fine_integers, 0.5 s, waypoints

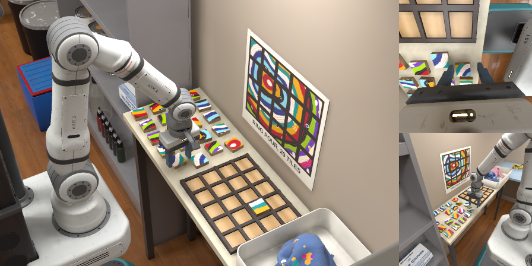R 376 -1 847, 0 10 -100, -100 -7 0, 56. Camera -172 -1079 2057, 37 64 -68, 87 -50 0
37633,-112,84679,-22453,20981,1045,5589

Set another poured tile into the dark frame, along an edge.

38393,2490,84767,-22309,21017,1059,5589
